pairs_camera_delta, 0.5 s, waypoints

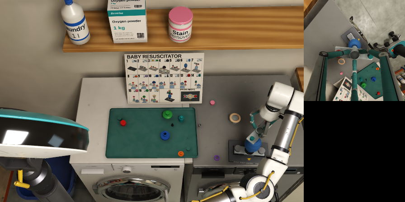R 486 130 1446, 4 54 84, -94 30 -15, 31, tips 0 -21 199, 19 12 199, -19 12 199. Base. Camera 1564, -4 -54 -84

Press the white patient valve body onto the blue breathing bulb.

position x=+0 y=+5 z=+7 rotation rx=+0.1 ry=+0.3 rz=-0.2 grip=-15 thumb thumb_x=+0 thumb_y=+18 thumb_z=-6 index index_x=-25 index_y=-15 index_z=-10 middle middle_x=+26 middle_y=-15 middle_z=-10 | base forward=+0 left=+0 turn_left=+0.0
